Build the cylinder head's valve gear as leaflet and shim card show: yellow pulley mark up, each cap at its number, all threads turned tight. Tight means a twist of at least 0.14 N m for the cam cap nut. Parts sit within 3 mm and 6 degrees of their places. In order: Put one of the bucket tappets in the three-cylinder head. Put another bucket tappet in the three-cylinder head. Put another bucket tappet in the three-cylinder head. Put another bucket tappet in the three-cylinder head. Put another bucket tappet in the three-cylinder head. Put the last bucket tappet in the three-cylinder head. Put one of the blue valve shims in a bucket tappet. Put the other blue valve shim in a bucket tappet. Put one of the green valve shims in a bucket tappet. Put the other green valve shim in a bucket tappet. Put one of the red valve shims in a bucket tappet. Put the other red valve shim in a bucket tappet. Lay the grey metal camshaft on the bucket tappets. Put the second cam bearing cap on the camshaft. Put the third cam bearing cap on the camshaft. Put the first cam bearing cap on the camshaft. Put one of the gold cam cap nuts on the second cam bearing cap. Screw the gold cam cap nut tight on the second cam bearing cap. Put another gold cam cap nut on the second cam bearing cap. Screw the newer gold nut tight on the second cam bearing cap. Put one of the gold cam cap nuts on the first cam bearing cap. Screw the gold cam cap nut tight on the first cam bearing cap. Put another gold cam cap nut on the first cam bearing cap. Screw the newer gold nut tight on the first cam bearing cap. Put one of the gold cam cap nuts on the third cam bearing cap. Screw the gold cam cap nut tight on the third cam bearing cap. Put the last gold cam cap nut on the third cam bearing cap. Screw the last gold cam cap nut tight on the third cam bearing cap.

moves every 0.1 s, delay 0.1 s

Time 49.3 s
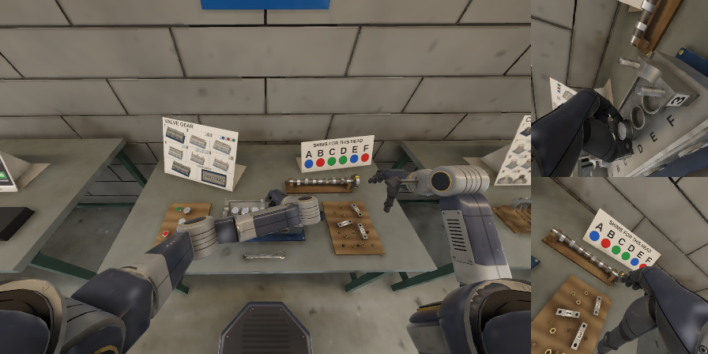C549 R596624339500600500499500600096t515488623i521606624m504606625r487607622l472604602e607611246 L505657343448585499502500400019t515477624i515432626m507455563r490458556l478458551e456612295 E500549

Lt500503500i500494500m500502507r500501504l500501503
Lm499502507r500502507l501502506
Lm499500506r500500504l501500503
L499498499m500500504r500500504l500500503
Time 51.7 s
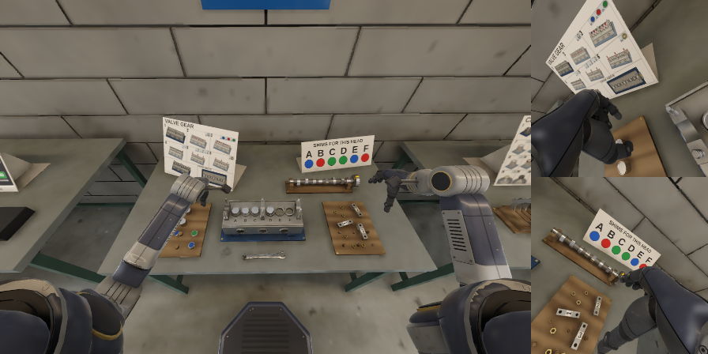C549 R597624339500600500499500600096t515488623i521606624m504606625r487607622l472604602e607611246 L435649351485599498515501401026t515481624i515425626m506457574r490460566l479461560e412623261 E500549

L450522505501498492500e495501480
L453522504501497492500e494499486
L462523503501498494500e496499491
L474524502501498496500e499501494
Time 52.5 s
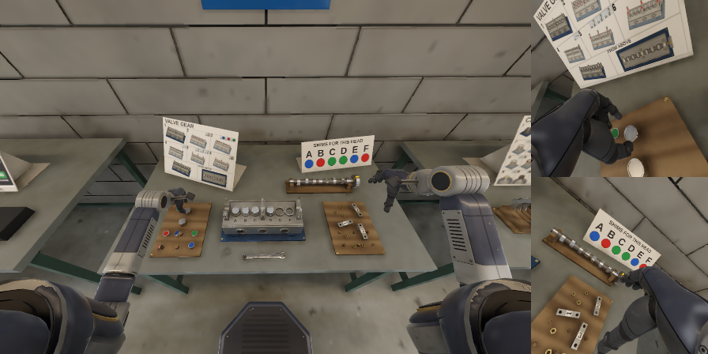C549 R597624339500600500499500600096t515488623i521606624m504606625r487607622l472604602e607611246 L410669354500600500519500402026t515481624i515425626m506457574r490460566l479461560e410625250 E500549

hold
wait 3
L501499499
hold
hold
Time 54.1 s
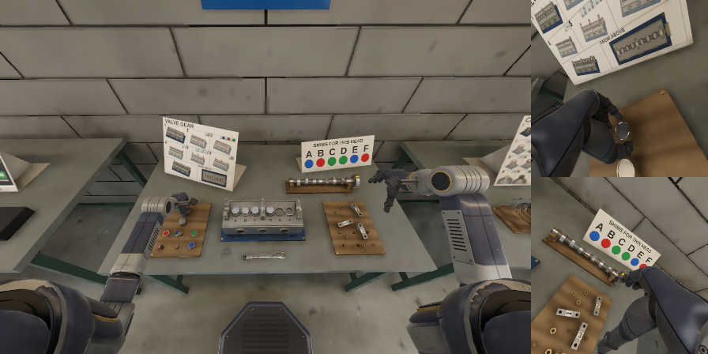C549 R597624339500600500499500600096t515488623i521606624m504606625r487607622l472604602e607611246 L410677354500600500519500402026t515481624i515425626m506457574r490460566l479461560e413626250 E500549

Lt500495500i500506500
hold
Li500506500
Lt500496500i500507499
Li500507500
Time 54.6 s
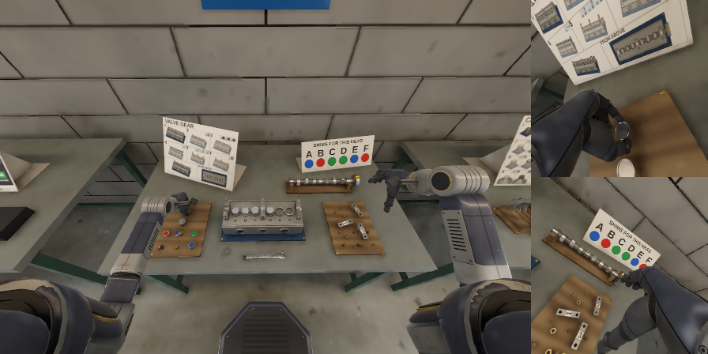C549 R597624339500600500499500600096t515488623i521606624m504606625r487607622l472604602e607611246 L410677354500600500519500402018t515477624i515431626m506457574r490460566l479461560e413626250 E500549

Lt500496500
Lt500497499i500503499
Lt501493498i501507497m500500498r500500498l500499498
Lt501489497i502511496m500500497r500500497l501500497
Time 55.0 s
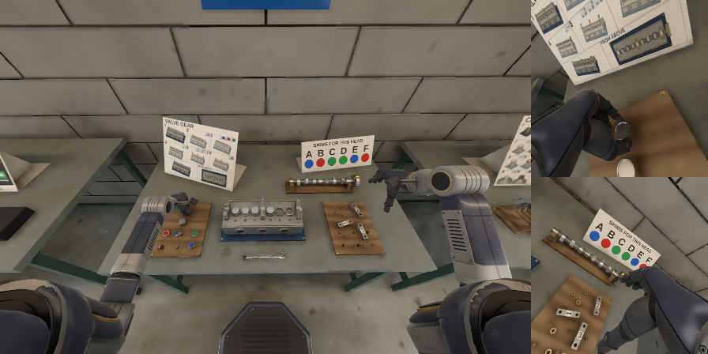C549 R597624339500600500499500600096t515488623i521606624m504606625r487607622l472604602e607611246 L410677354500600500519500402015t515475624i515434626m506457574r490460566l479461560e413626250 E500549

Lm500500497r500500497l501499497
L500495499t501489498m500500497r500500497l501499497
L500487499m500500497r500500497
L503478499m500500497r500500497l500500498
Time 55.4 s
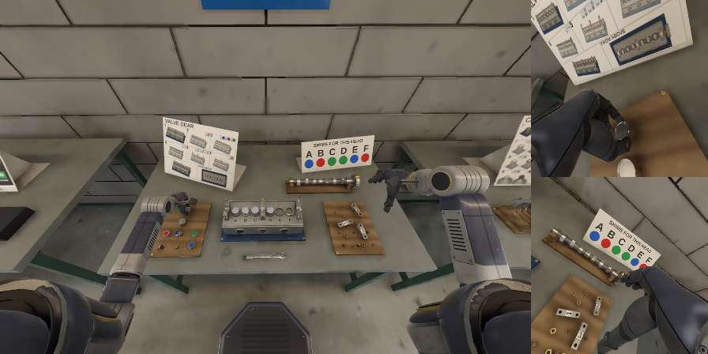C549 R597624339500600500499500600096t515488623i521606624m504606625r487607622l472604602e607611246 L410675354500600500519500402014t515475624i516435625m506457570r490460562l479460556e413626250 E500549

L510471498m500500497r500500497l500500498
L521468497500501500500e497498503
L534467495500502500500m500500497r500499497l500499498e498498506
L541467495500502500500
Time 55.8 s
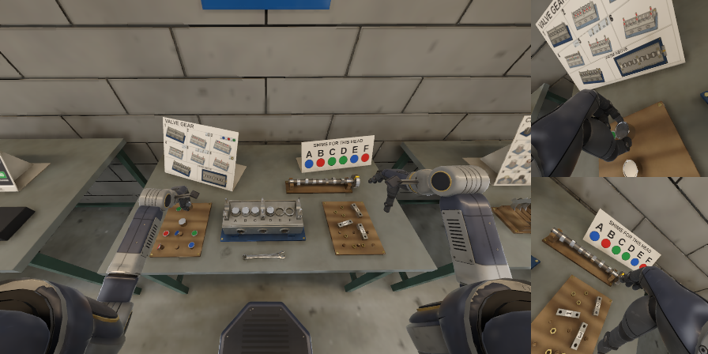C549 R597624339500600500499500600096t515488623i521606624m504606625r487607622l472604602e607611246 L416663353500600500518500402014t515474624i516435625m506456567r490460559l479460553e412626250 E500549

L543467494500502500500m500500497l500499498
L543467494500502500500
L543468495499502500500m500499498r500499499
L544469495499503500500e497491527
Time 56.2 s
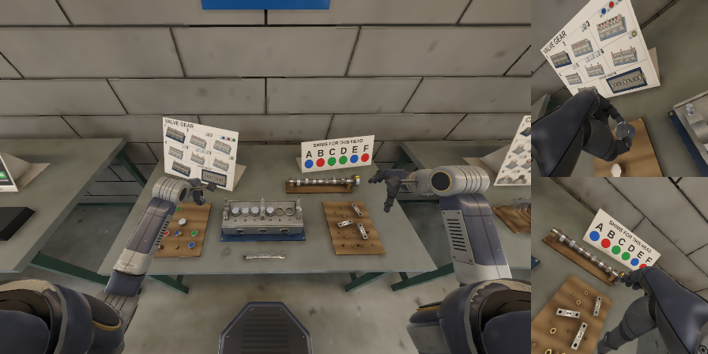C549 R597624339500600500499500600096t515488623i521606624m504606625r487607622l472604602e607611246 L435649351500600500515501401014t515475624i516435625m506456564r490459557l478459551e413625255 E500549

L545471494e498490530
L547474494500502500500m500499500r499498499e503490532
L549478494500503500500e509490533
L551483493500503499500e513490533
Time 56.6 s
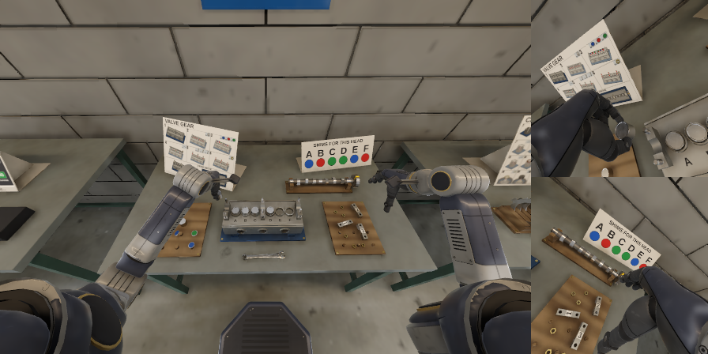C549 R597624339500600500499500600096t515488623i521606624m504606625r487607622l472604602e607611246 L456637349499600500512500401015t515475624i516435625m506455563r490457556l478459551e413622268 E500549

L552489493500502499500e518491532
L553494493500503500500e522492531
L553499493500503500500e525492528
L553503493500503499500e528493524
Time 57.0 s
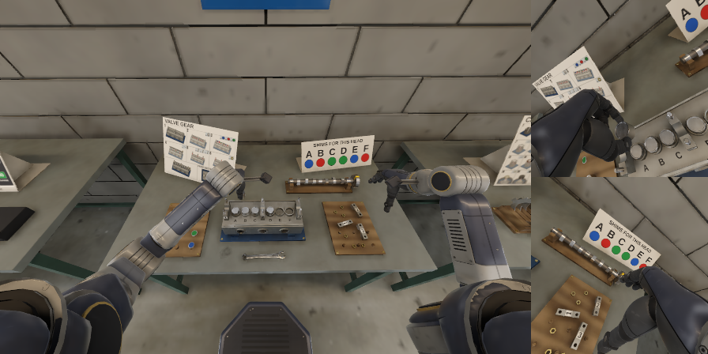C549 R597624339500600500499500600096t515488623i521606624m504606625r487607622l472604602e607611246 L479633347499600500508500400015t515475624i516435625m506455563r490457556l478458551e420617282 E500549

L553506493500503499500e530493521
L551511494500503500500
L548518494
L540524494500502499500
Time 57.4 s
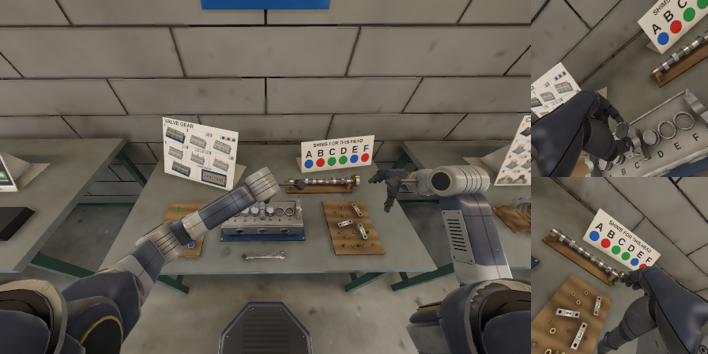C549 R597624339500600500499500600096t515488623i521606624m504606625r487607622l472604602e607611246 L503637345499600500504500400015t515475624i516435625m506455563r490457556l478458551e433615291 E500549

L528528495
L516527497501501499500
L506523498e502504496
L500516498
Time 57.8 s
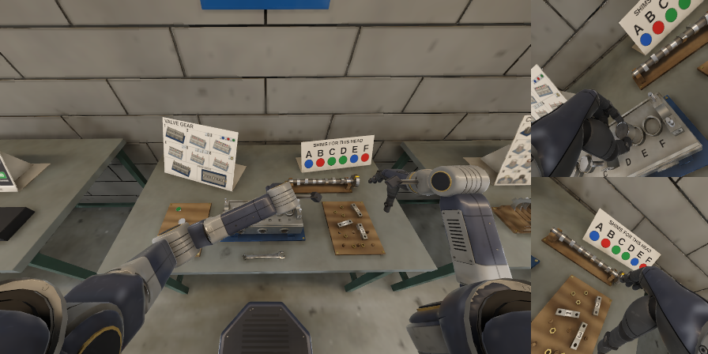C549 R596624339500600500499500600096t515488623i521606624m504606625r487607622l472604602e607611246 L514649343500600500502500400015t515474624i516435625m506455563r490457556l478458551e441616291 E500549

hold
hold
hold
hold
hold
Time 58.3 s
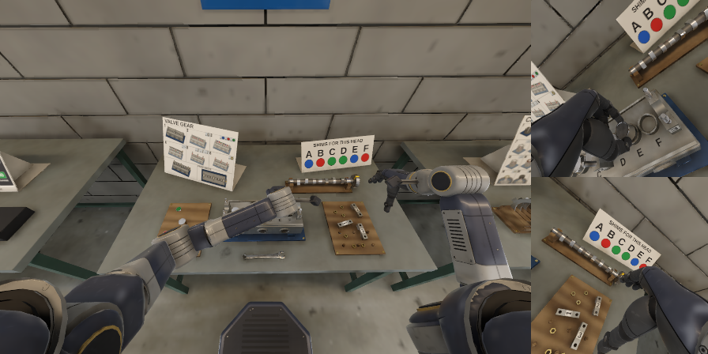C549 R597624339500600500499500600096t515488623i521606624m504606625r487607622l472604602e607611246 L514652343500600500502500400015t515474624i516435625m506455563r490457556l478458551e441617290 E500549

hold
L498499499
hold
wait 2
L499501499500500502500
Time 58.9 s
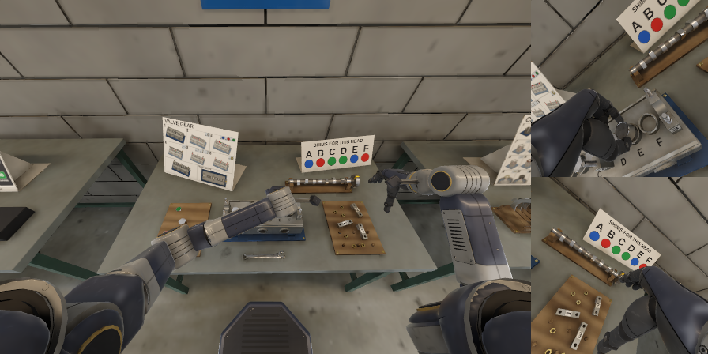C549 R597624339500600500499500600096t515488623i521606624m504606625r487607622l472604602e607611246 L514652343500600500502500400015t515474624i516435625m506455563r490457556l478458551e441617290 E500549

L499503499499500503500
L500505499
L500507499500500501500
L499509499
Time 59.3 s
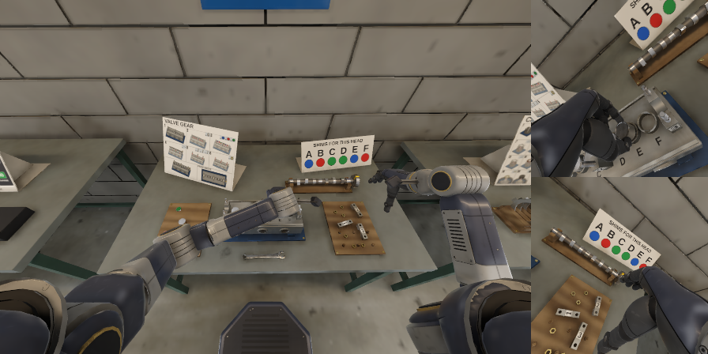C549 R597624339500600500499500600096t515488623i521606624m504606625r487607622l472604602e607611246 L514654343497600499502499400015t515474624i516435625m506455563r490457556l478458551e442617291 E500549

L499509499
hold
L499501499
hold
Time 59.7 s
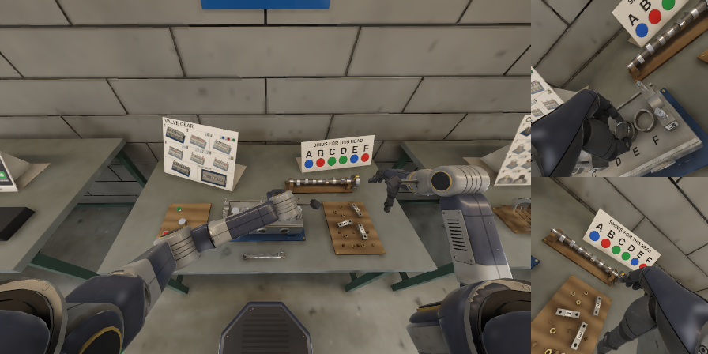C549 R597624339500600500499500600096t515488623i521606624m504606625r487607622l472604602e607611246 L514657343497600499502499400015t515474624i516435625m506455563r490457556l478458551e442617290 E500549

hold
Lt501491498i500507498
Lt500497500i500502500
Lt500501500i500499500
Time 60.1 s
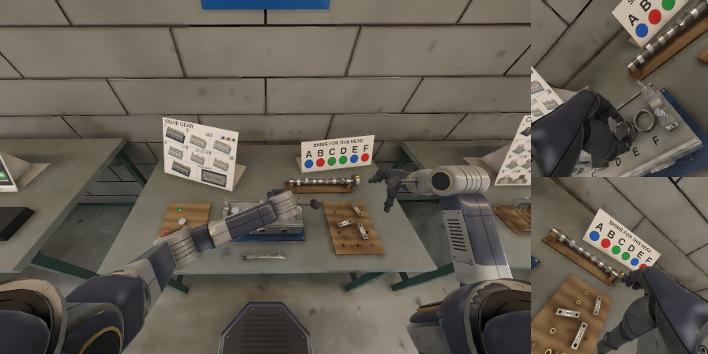C549 R597624339500600500499500600096t515488623i521606624m504606625r487607622l472604602e607611246 L514657343497600499502499400015t515475624i515435625m506455563r490457556l478458551e442617290 E500549

Lt500502500i501498500
Lt500503500i500497500
Lt500504500i500496500
Lt500504500i500494500m500501505r500502504l500500503
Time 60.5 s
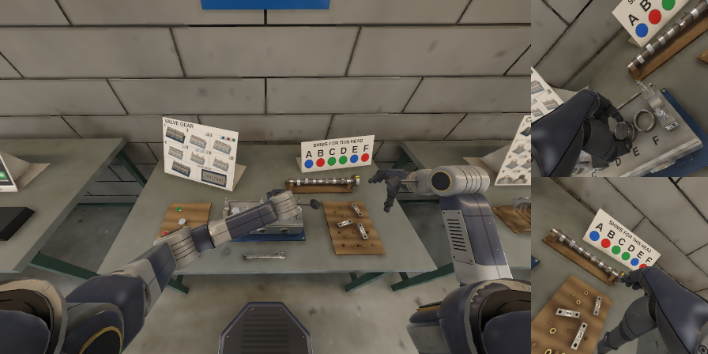C549 R597624339500600500499500600096t515488623i521606624m504606625r487607622l472604602e607611246 L514657343497600499502499400020t515478624i516432625m506455563r490457556l478458551e442617290 E500549

Li500495500m500502507r500501503l500501503
Lm500502508r500502507l501502506
Li499498500m500500506r500501504l500501503
L499498499r500500504l500500503
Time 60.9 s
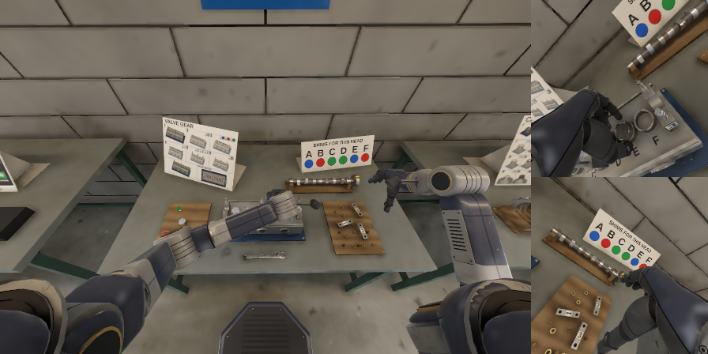C549 R597624339500600500499500600096t515488623i521606624m504606625r487607622l472604602e607611246 L514657343497600499502499400024t515481624i516426625m506457571r490459561l478460556e442617290 E500549

L499490499m500500502r500500502l500500502
L497481499r500500502
L491474498m500500501r500500502
L483470499l501500501e489494505
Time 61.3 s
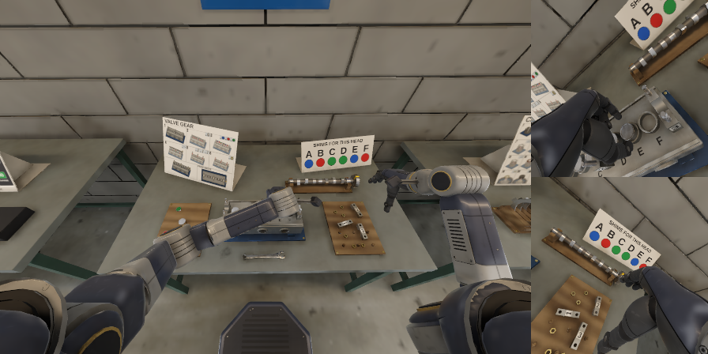C549 R597624339500600500499500600096t515488623i521606624m504606625r487607622l472604602e607611246 L513651343497600499502499400025t515481624i515425625m506457574r490459564l478460558e442617291 E500549

L471470499r500501501e480496501
L460473498e474500494
L453479497500500499500l500501501e470505486
L450486497e468507480
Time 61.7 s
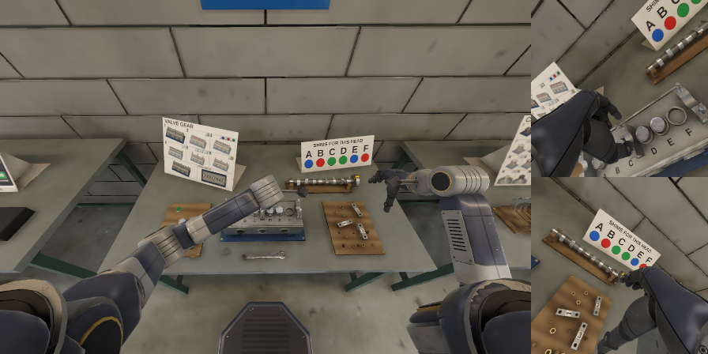C549 R596624339500600500499500600096t515488623i521606624m504606625r487607622l472604602e607611246 L499639343497600500502500400025t515481624i515425625m506456574r490460566l479460559e434616290 E500549

L448492498e469508475
L447496498e471508471
L447500498e474509467
L447503497500500500500e478509464
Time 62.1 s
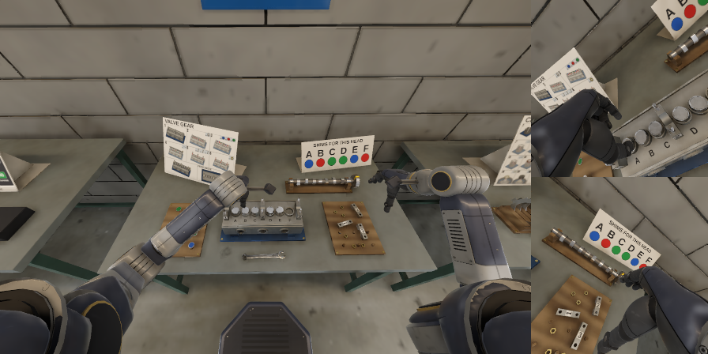C549 R597624339500600500499500600096t515488623i521606624m504606625r487607622l472604602e607611246 L477636342498600500502500400025t515481624i515425625m506456574r490460566l478461560e420620279 E500549

L447507498e482509461
L448510498e487508461
L449513498500500500500e492508461
L449517498500500499500e496507463
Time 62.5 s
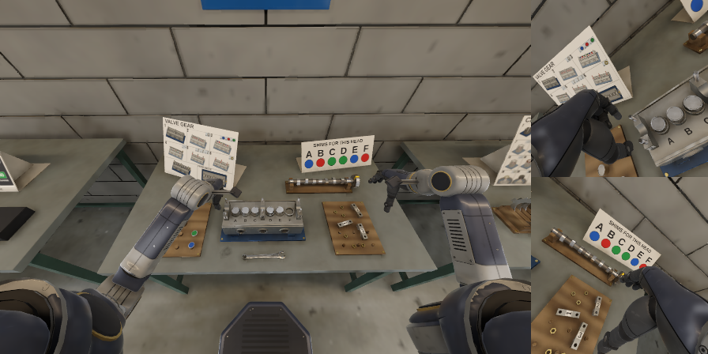C549 R597624339500600500499500600096t515488623i521606624m504606625r487607622l472604602e607611246 L454640341498600500502500400025t515481624i515425625m506456574r490460566l478461560e413624261 E500549

L450520498e498505466
L452522497e500503471
L452523497e500502475
L453523498e498500480
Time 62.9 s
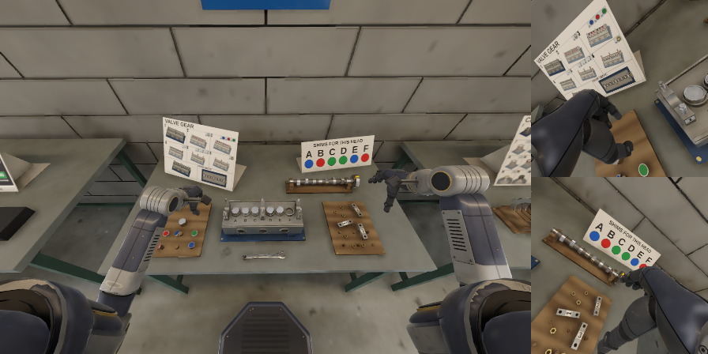C549 R597624339500600500499500600096t515488623i521606624m504606625r487607622l472604602e607611246 L433649341499600500502500400025t515481624i515425625m506456574r490460566l478461560e412626246 E500549

L453523498e496498485
L456523498e495497488
L465524498
L476525498
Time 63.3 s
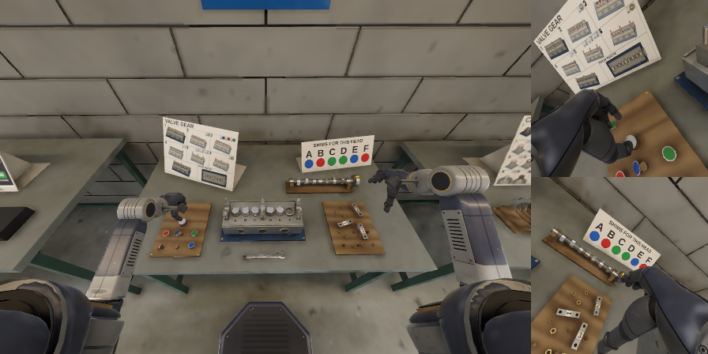C549 R597624340500600500499500600096t515488623i521606624m504606625r487607622l472604602e607611246 L413660340499600500502500400025t515481624i515425625m506456574r490460566l478461560e411626239 E500549

L488523499500500499500
L496519499
L500511499
hold
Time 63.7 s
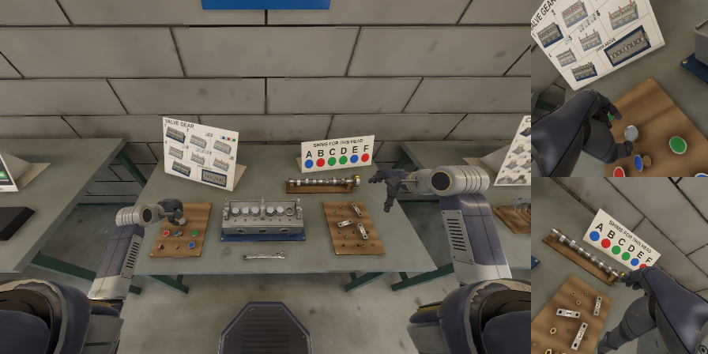C549 R597624339500600500499500600096t515488623i521606624m504606625r487607622l472604602e607611246 L409669340500600500502499400025t515481624i515425625m506456574r490460566l478461560e412626237 E500549

hold
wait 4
L501499499
hold
L500500499
